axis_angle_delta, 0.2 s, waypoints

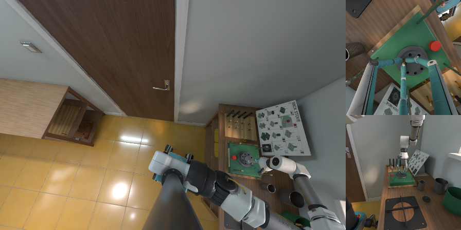R 264 -535 112, 0 1 -100, 81 58 0, 12, tips 0 -11 199, 11 7 199, -11 7 199. Base. Camera 30 9 1137, 34 15 -93, 39 -92 -1

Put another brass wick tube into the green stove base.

position: 0.0 0.0 0.0; gripper: 1.5; thumb: 0.0 -0.3 0.0; index: 0.1 0.0 0.0; middle: -0.1 0.0 0.0
base: 0.0 0.0 0.0
